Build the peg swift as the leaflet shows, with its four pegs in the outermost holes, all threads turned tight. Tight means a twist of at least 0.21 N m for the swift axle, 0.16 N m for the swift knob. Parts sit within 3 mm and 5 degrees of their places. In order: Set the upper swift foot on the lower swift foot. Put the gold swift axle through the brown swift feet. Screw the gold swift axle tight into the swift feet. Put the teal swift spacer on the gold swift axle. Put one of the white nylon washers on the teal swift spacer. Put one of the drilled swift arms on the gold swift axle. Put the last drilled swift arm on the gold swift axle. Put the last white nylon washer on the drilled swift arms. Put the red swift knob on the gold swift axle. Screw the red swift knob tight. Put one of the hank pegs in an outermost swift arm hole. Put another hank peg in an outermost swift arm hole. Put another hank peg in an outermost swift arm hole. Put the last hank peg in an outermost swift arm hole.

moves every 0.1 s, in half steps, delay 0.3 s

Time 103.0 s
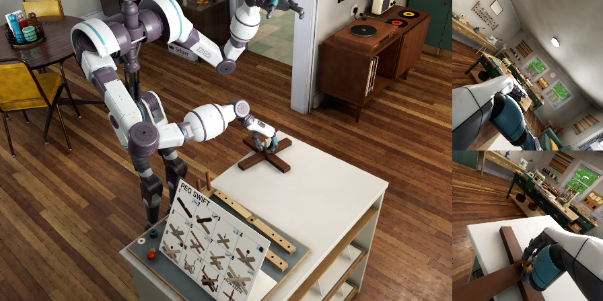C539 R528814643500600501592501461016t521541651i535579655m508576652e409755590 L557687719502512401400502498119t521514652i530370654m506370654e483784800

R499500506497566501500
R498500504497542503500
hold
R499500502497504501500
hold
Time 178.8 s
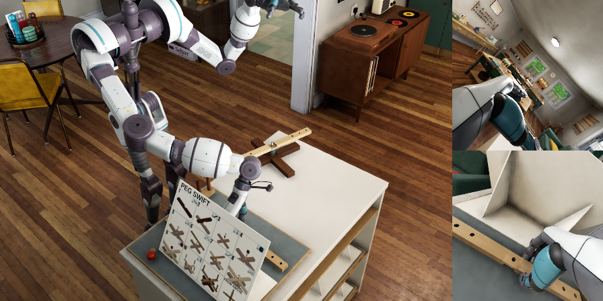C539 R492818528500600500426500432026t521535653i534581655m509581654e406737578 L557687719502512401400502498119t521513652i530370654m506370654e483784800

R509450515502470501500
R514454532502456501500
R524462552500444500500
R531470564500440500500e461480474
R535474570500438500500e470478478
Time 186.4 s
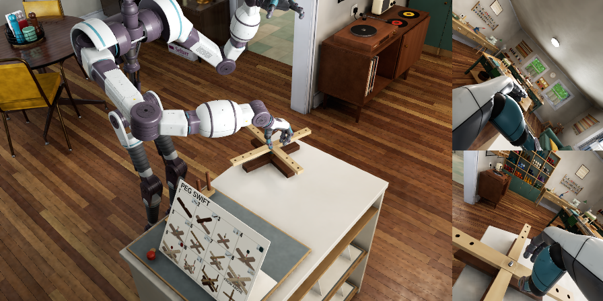C539 R541796630498600504588500548045t521525653i533590655m509591654e414725579 L557687719502512401400502498119t521514652i530370654m506370654e483784800

Rt500497501i500505501m500496498
Rt500485502i497518502m499480486
Rt500472501i493530501m499467465
Rt500466498i490531498m499471453
Rt500474497i493521496m501484459
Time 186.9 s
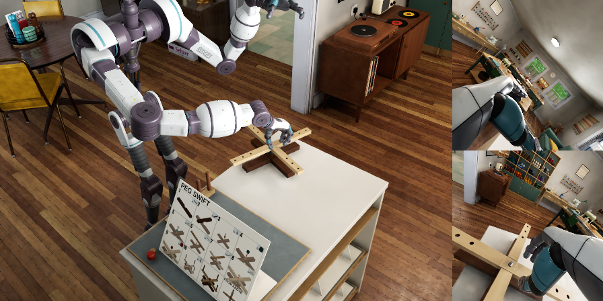C539 R541796630498600504588500548045t521525653i533591655m509590654e414725579 L557687719502512401400502498119t521514652i530370654m506370654e483784800

Ri494510496m501495477
Ri497504498m501497490
Rm500499493
Rm500500495
hold
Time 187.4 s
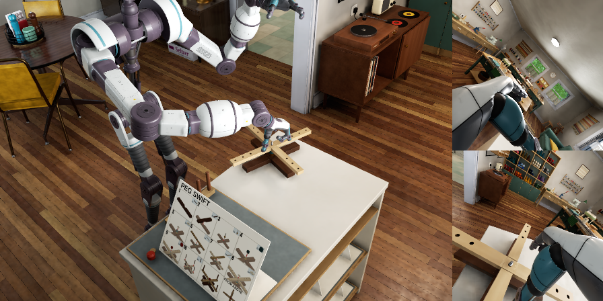C539 R541796630498600504588500548084t521487652i522628653m508554599e414725579 L557687719502512401400502498119t521514652i530370654m506370654e483784800

hold
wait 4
R500496500498498499500t500503501i500498501
R493482495498498495500t500508501i500489502
R482464490496500485500t500511501i500486502e465480470
R460448476491500470500t500512501i500485501e423476445
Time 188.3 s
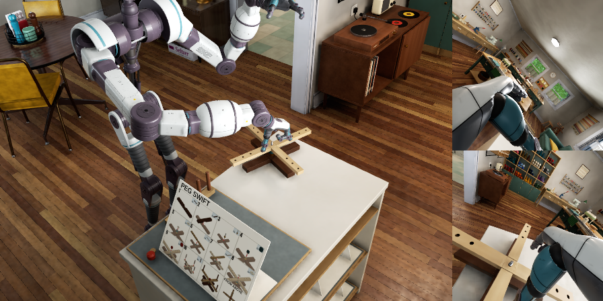C539 R541796630498600504587500548085t521487652i521629653m508554593e414725579 L557687719502512401400502498119t521513652i530370654m506370654e483784800

R438438462485498454500t500511500i500489500
R417436449481498448500t500511500i500489500
R406440444479498447500t500511500i500489495
R400448439476496450500t500510497i501489489
R400456435473496456500t501510491i502490484
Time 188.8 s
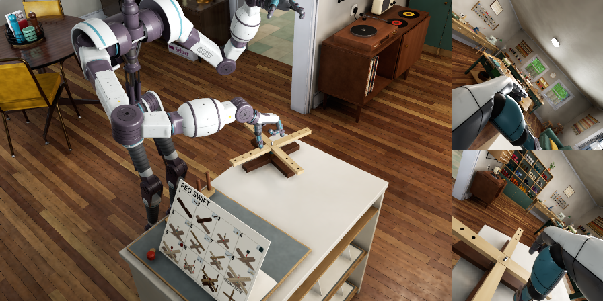C539 R530782621528596492584479550057t521504653i521608655m508554593e391721565 L557687719502512401400502498119t521514652i530370654m506370654e483784800

R402460429472498464500t502510485i503491485
R402464425473500471500t502509483i502491491
R402468423475502483500t502507488i502491497
R404474419479504493500t501508494
R405476418482504501500t500509498i500496500
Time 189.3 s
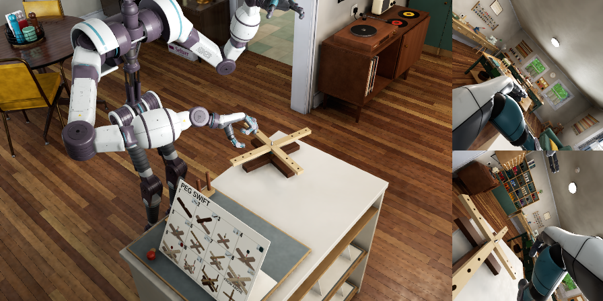C539 R508770605560576474572463559033t523520642i524592637m508554593e357728559 L557687719502512401400502498119t521513652i530370654m506370654e483784800

R406480416483504508500t500500501i500498499m500500499e401418497
R406484414486504513500t500505498i501492496m500500497
R409490413487504514500t500496500i500499500m500501500
R413498414492504518500t500501499m500500501
R418500417497506523500t500503500
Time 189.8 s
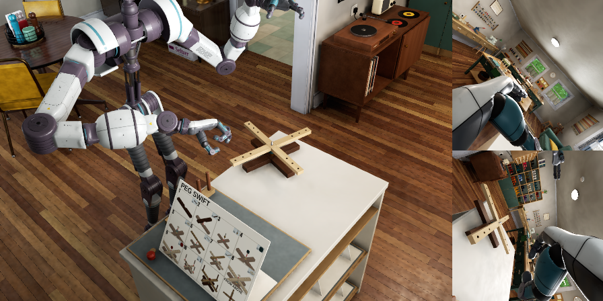C539 R480762581560569459573474563019t524528634i526582634m508554592e320713558 L557687719502512401400502498119t521514652i530370654m506370654e483784800

R427502421502504527500t501506498i501496498m500500499
R435508424507504529500t501512496i502488495m500499496
R436514422513504530500t500501500i500501500m500501500
R433524419521502533500m500500502
R431536412530502537500
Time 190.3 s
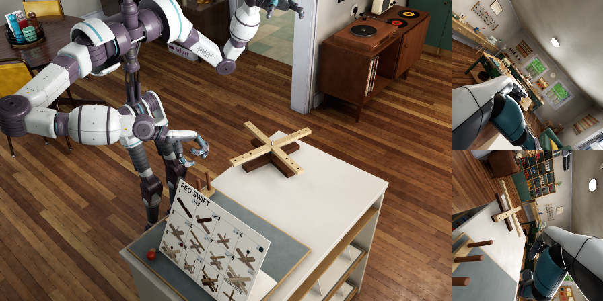C539 R458763560545578455579490561011t525535632i527578633m508554591e305698561 L557687719502512401400502498119t521514652i530370654m506370654e483784800

R433548412538502538500m500500501
R447560425540500533500
R463564440538498527500e551512483
R479558463528500521500
R493542482516500513500
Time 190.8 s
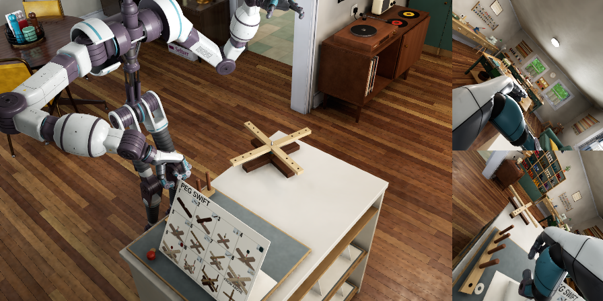C539 R441772541521595476581498559015t524533633i526583635m508554593e304697562 L557687719502512401400502498119t521514652i530370654m506370654e483784800

R498524495
hold
hold
hold
R499512502500510500500t500499500i500501500
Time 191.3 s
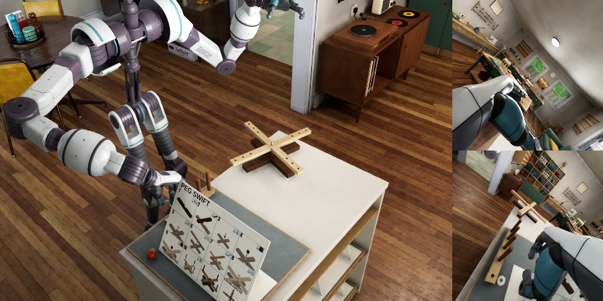C539 R437783535509599493580497560015t524533633i526583635m508554593e313700559 L557687719502512401400502498119t521513652i530370654m506370654e483783800

R498522504500518500500
R498534506500514500500
R499542502500506500500
R500548500
R501548498e510510498
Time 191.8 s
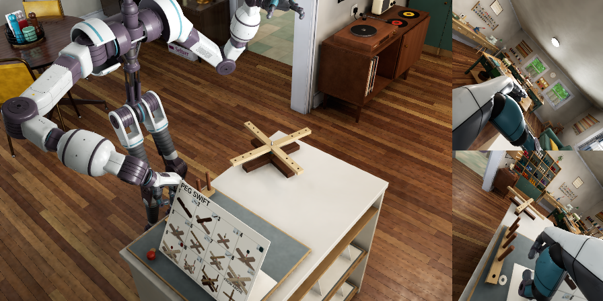C539 R437787536508599493585497553016t524533633i526584635m508554593e312701559 L557687719502512401400502498119t521513652i530370654m506370654e483784800

R500548500e510510498
R500548500e510514498
R497548501e509518499
R500548500e512518498
R502548501e513518499
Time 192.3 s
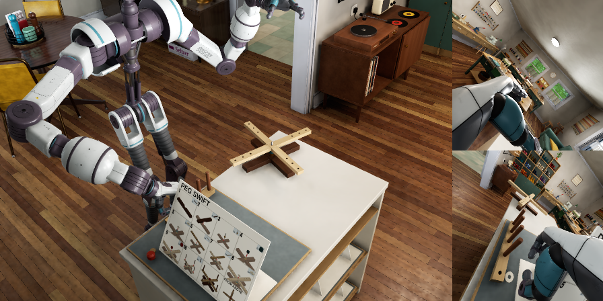C539 R437799536507599493585497552016t524533633i526584635m508554593e314704559 L557687719502512401400502498119t521513652i530370654m506370654e483784800

R499552502e513520499
R501542498
R498538499
R500524500
hold
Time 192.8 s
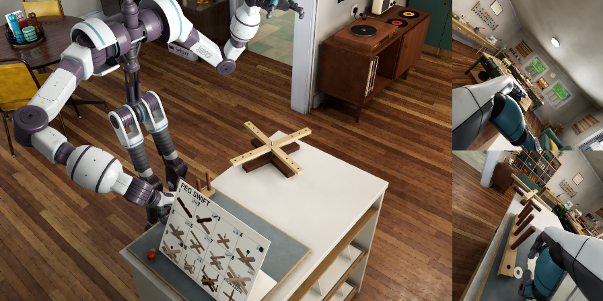C539 R437812536508599493586497552016t524533633i526584635m508554593e318709558 L557687719502512401400502498119t521514652i530370654m506370654e483783800

hold
hold
hold
R500504500
R499510497
R499512497
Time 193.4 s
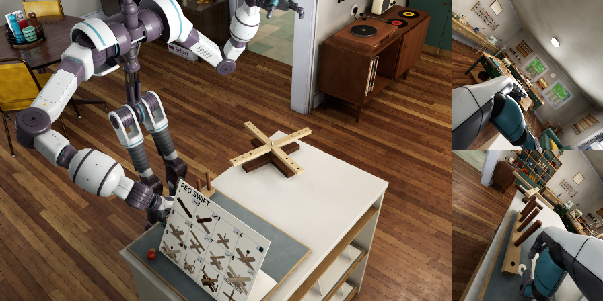C539 R437816536508599493586497552016t524533633i526584635m508554593e319712558 L557687719502512401400502498119t521513652i530370654m506370654e483784800

R501510498498500499500
R500510500
R499510502
R500510500
R500510500
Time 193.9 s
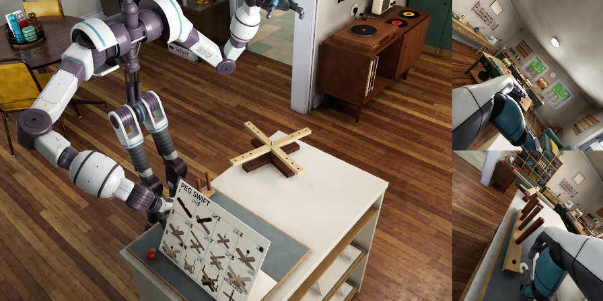C539 R437819535508599492586497552016t524533633i526584635m508554593e320713558 L557687719502512401400502498119t521514652i530370654m506370654e483784800

R500512500
R500510500
R500510500
R500510500
R500510500
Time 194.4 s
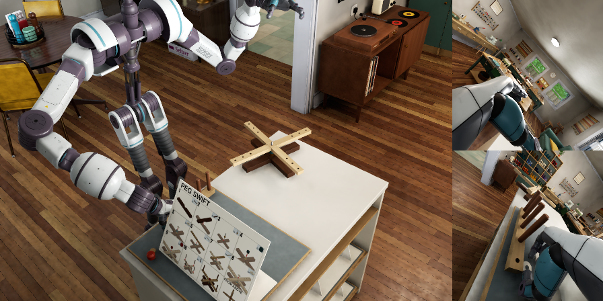C539 R436822536508599492586497552016t524533633i526584635m508554593e320715558 L557687719502512401400502498119t521513652i530370654m506370654e483784800

R500510500
R500510500
R500500500i499501501
Rt500500501
Ri499502502
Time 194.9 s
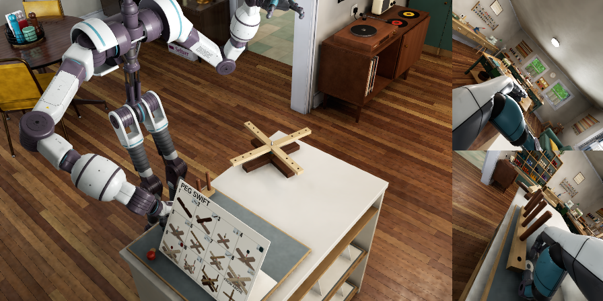C539 R437824536508599492586497552016t524532633i526583634m508554593e321716558 L557687720502512401400502498119t521513652i530370654m506370654e483783800

hold
hold
hold
Rt500503500i500498501
R500504500t500505500i501495501
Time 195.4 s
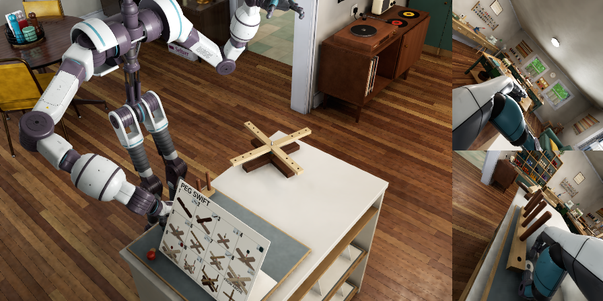C539 R436823536508599492586497552016t524532634i526584635m508554593e321716558 L557687720502512401400502498119t521513652i530370654m506370654e483784800

Ri501495500
Ri501495500
Rt500502500i501494500
Ri500495500
Rt500498499i500498499m500500499
Rt500501498i500497498m500500496
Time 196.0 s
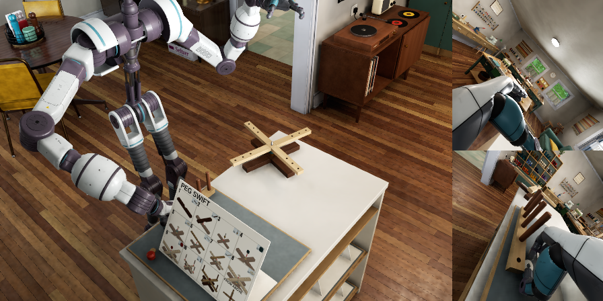C539 R437823536508599492586497552010t524537634i526580635m508554593e321716558 L557687720502512401400502498119t521514652i530370654m506370654e483784800

hold
Rt500504499i500497499m500500496
R499500497m500500496
R499488497m500500496
R498470499m500500496
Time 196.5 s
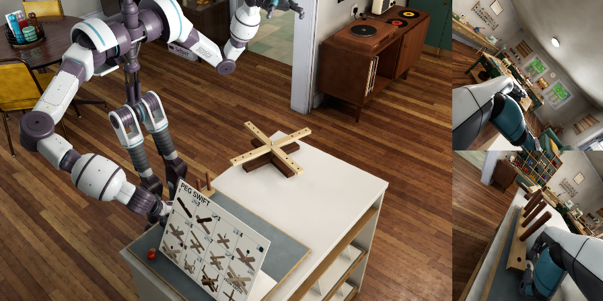C539 R437823536508599492586497552010t524536633i526578635m508554590e321716558 L557687719502512401400502498119t521514652i530370654m506370654e483784800

R499450502497500497500m500500496
R498436504493500495500
R501414507488500493500m500501497e458456506
R502394512481502488500e446448509
R503382519477504483500e434450517
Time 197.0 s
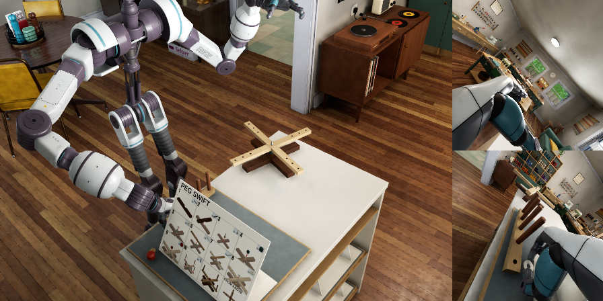C539 R436816535510599490586497552010t524536633i526579635m508554583e316712559 L557687719502512401400502498119t521513652i530370654m506370654e483784800

R503382528471504481500
R510378533468502478500
R514386539470502474500
R521392542472502473500
R528400547475502472500
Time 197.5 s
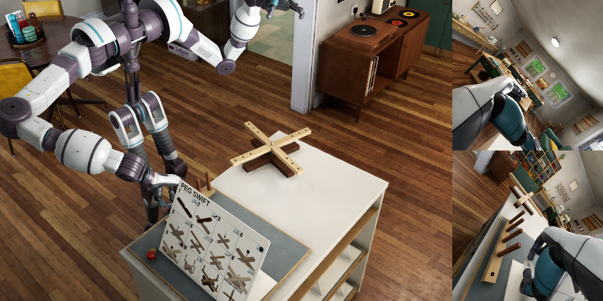C539 R438786539522592469586496550010t524536633i526579635m508555581e299700564 L557687719502512401400502498119t521514652i530370654m506370654e483784800

R533410554480502472500
R539418560483502473500
R551424568494500478500e512494492
R563430575506498481500
R574444580512498483500
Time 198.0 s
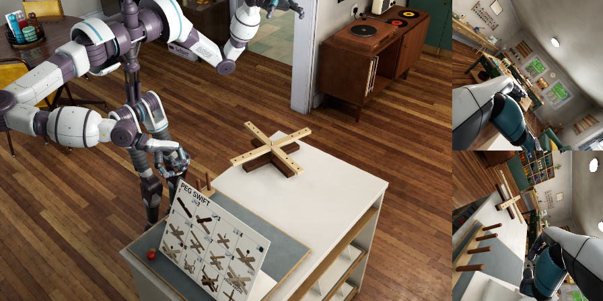C539 R446758551542575448586486550010t524536633i526578635m508555581e290698568 L557687719502512401400502498119t521513652i530370654m506370654e483784800

R581462585514498487500
R585478587515498485500
R586492587515498485500
R586508587515496485500
R589516586514496487500e597562481
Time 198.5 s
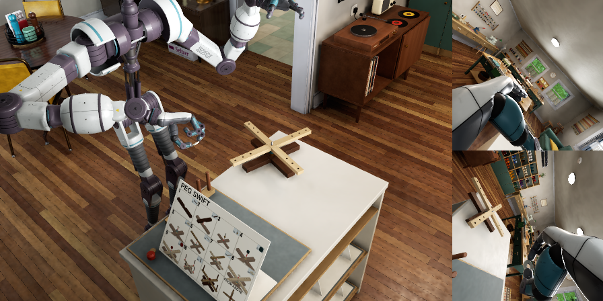C539 R462743570552571453583471548010t524536633i526579635m508555581e301699563 L557687719502512401400502498119t521513652i530370654m506370654e483784800

R588530584514496487500e601572489
R589538582516496489500e601582498
R586550578518498495500e604582506
R587550577517498501500e609566510
R586558574519498511500e615546510
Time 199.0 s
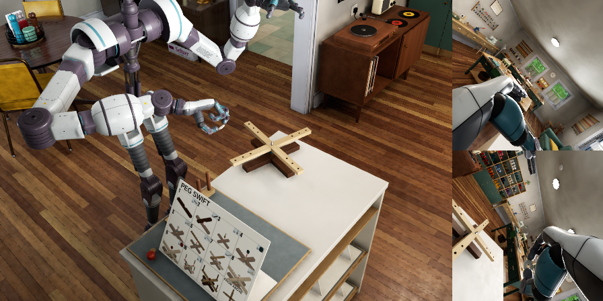C539 R486744594562570464577455545010t524536633i526579635m508555581e327713557 L557687719502512401400502498119t521514652i530370654m506370654e483783800

R585562570523500518500e621526513
R584566567521500527500
R585570565521500533500
R582576562519502537500
R579580558518502540500
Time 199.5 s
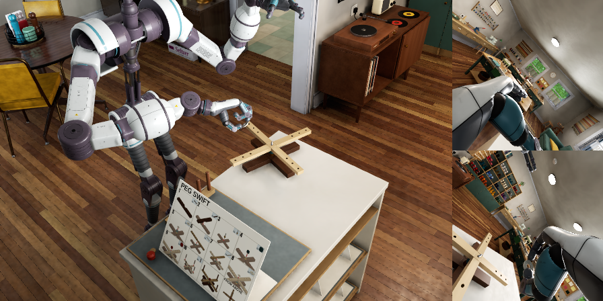C539 R511761616556580481580453536010t524536633i526579635m508555581e364728560 L557687719502512401400502498119t521513652i530370654m506370654e483783800

R573584553515502546500
R567586546515502546500e629470549
R552580536511500540500
R536568522506500531500
R519550512505500519500
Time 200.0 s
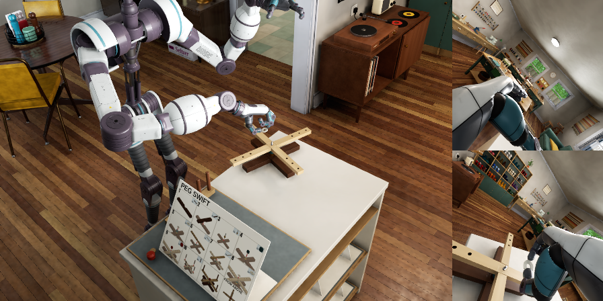C539 R529781631526596494593477529010t524536633i526579635m508555581e393724567 L557687719502512401400502498119t521514652i530370654m506370654e483783800

R507534505502500512500
R501518498
hold
hold
hold
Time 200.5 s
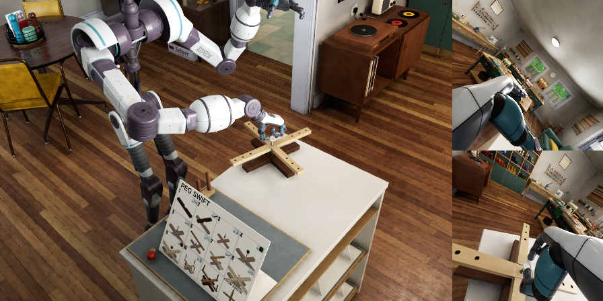C539 R537798638500600500596500529010t524536633i526579635m508555581e412724578 L557687719502512401400502498119t521514652i530370654m506370654e483783800

hold
R497504503493502495500
R496510505487500490500
R496512505489500491500
R498510504493500495500
R499510502
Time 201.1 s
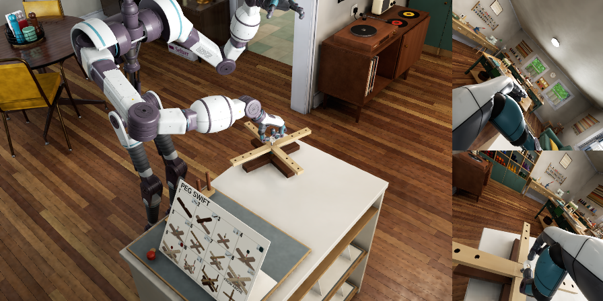C539 R537799638502600497596499528010t524536633i526579635m508555581e412725577 L557687719502512401400502498119t521513652i530370654m506370654e483784800

R499512502e502498501
R500512500
R500510500
R500512500
R500512500
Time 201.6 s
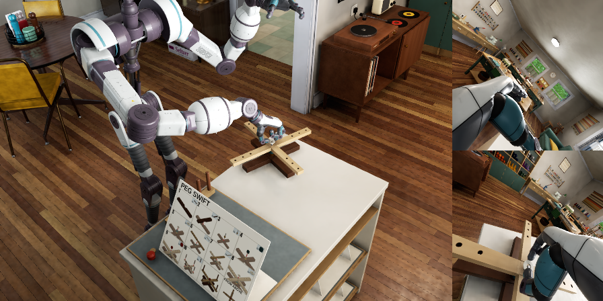C539 R536802638506600492596497528010t524536633i526579635m508555581e411725578 L557687719502512401400502498119t521514652i530370654m506370654e483784800

R500512500
R500512500
R500510500
Rt502503499i501496499
R500500500
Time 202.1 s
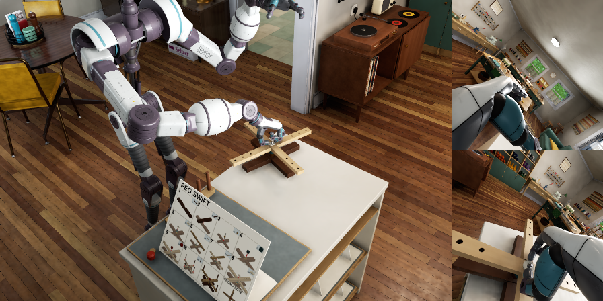C539 R536805638506600492596497528010t524536633i526579635m508555581e411727578 L557687719502512401400502498119t521513652i530370654m506370654e483784800

hold
hold
hold
hold
hold
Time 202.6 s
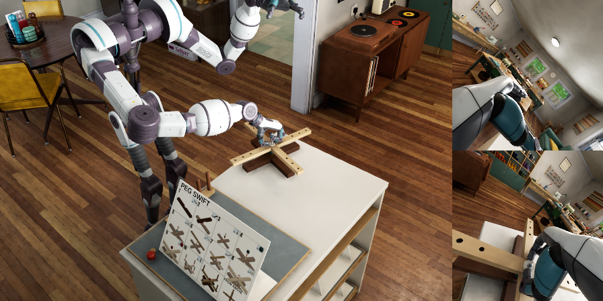C539 R536805638506600492596497528011t525536633i527578635m508555581e411727578 L557687719502512401400502498119t521514652i530370654m506370654e483784800

Rt500503499i500498499
R500502500500502500500t500501500i500499500
Rt500499500i500501500
R500498500500500500500
R500484500t500498500i500502500
R500466500t500498500i500502500m500500501
R500452500t500497500i499504500m500499506
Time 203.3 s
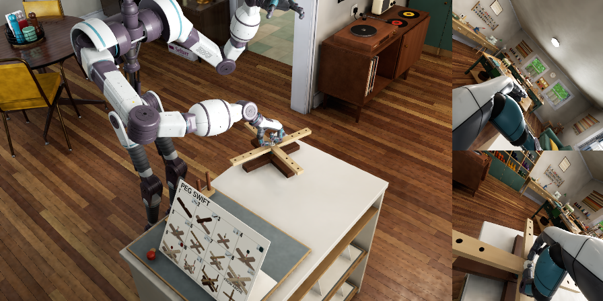C539 R536805638506600492596497528011t524536634i526578635m508555581e411728578 L557687719502512401400502498119t521514652i530370654m506370654e483784800

R499450502t500499500m500500507
R500466500m500500507
Rm500500506
hold
Rm500499503
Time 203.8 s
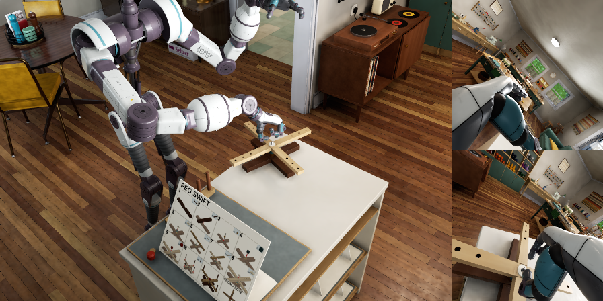C539 R536795638506600492596496528015t524533633i526583635m508555587e411723576 L557687719502512401400502498119t521513652i530370654m506370654e483783800

hold
Rm500500501
Rt500499501i500502502m500500501
Rt500492510i500511512m499502514
Rt500478518i501528519m499512538
Rt499464518i505539515m499547556
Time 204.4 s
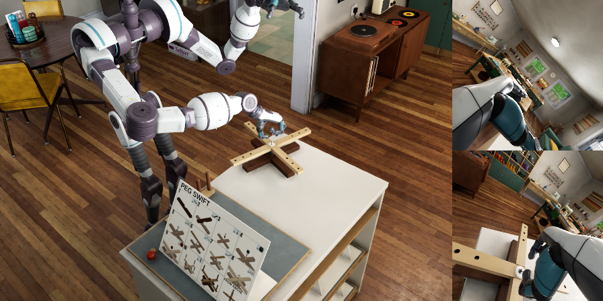C539 R536795638506600492596497528015t524533633i526583635m508554592e411723576 L557687719502512401400502498119t521514652i530370654m506370654e483784800

Rt498465509m502572546
Rt499475501i507518499m502563523
Rt498489499m501532503
Rt499494499m500512500
Ri501502500m500504500
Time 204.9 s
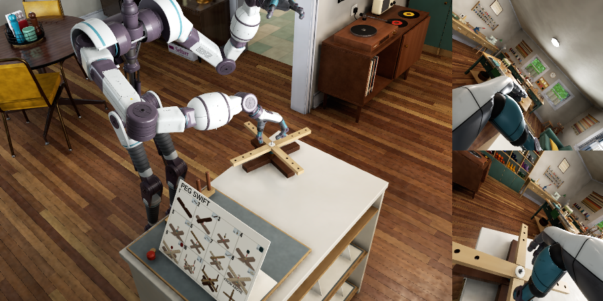C539 R536795638506600492596497528101t523495653i530624654m508609654e411723576 L557687719502512401400502498119t521513652i530370654m506370654e483784800

hold
hold
R495482496t500504501i500492501m500497500
R487462490500502496500t500507501i500488501m500493500e483478484
R469442476499508482500t499510501i500487500m500490500
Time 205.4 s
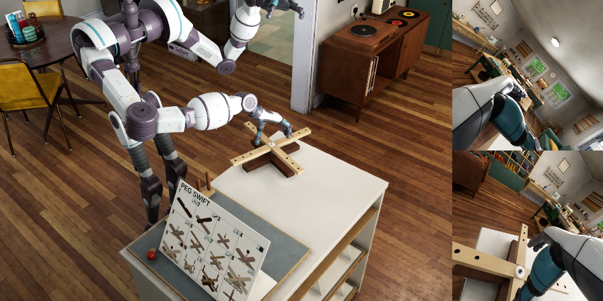C539 R536795638506600492596497528119t522486652i533630653m509630654e411723576 L557687719502512401400502498119t521514652i530370654m506370654e483784800

R446436459498510469500t499510500i500489500m500489500
R425434446497512457500t499511500i500490500m500489500
R415430435493512451500t500511500i500489500m500489500
R411436429492512453500t500511500i500489500m500489500e342554462
R412442427490514457500t500511500i500489500m500489500e346550477
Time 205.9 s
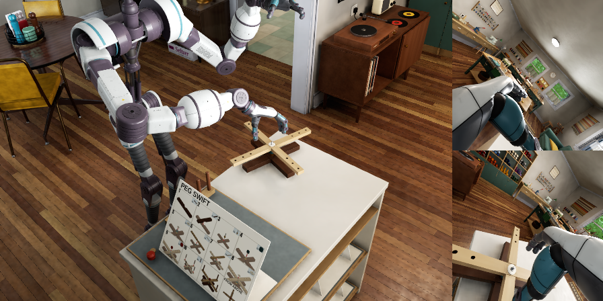C539 R529782632521597490596481523097t521498653i533614654m509618654e392723567 L557687720502512401400502498119t521513652i530370654m506370654e483784800

R412448425489514460500t500511500i500489500m500489500e352544489
R411450423486514466500t500510500i500490500m500489500e357534497
R410454420488514473500t500510500i500495500m500488500e367520501
R413456419488516477500t500508500i500496500m500495500e377504503
R415460415490518487500t500502500m500495500e387482504
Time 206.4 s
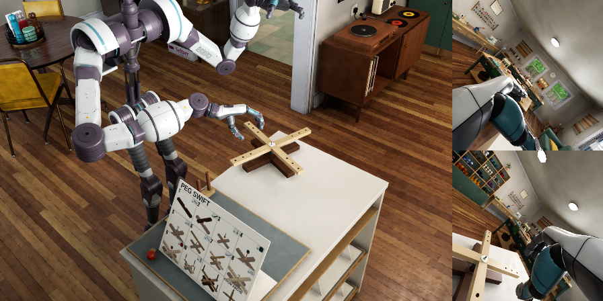C539 R507764612556580478583446515064t521515653i533596655m509601654e352735561 L557687719502512401400502498119t521513652i530370654m506370654e483784800

R415460413492518494500t500502500e394462502
R416462412494518499500e399450502
R416472412497518503500t501505499i500497499m500497499e404448505
R417470410496518505500t500502500i501500500m501500500e407444508
R416474407496518505500i500501500m500501500e410444516
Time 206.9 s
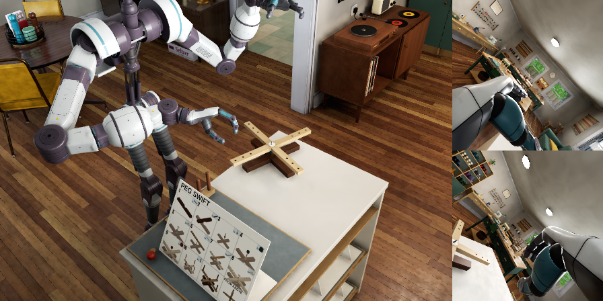C539 R484752589562569462577436508048t521523653i533591655m509591654e322729561 L557687719502512401400502498119t521513652i530370654m506370654e482784800

R416480407496518505500e413448521
R419486406496518505500e418450523
R419494406496518505500e424454526
R419498404497518503500e429458528
R420508402498518506500e438458528
